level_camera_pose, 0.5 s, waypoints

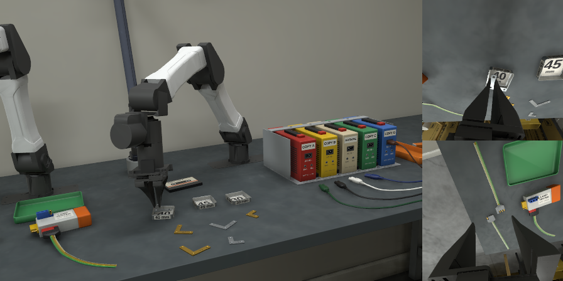R -532 258 840, 3 100 3, 95 -4 32, 75. L -148 382 922, 0 99 -17, 100 -1 -1, 9. Camera 412, -1 25 97, 100 5 0
R367565460503600503595496532075 L463595480500599483600499499009

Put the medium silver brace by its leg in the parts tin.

L463598480501598483600499499004
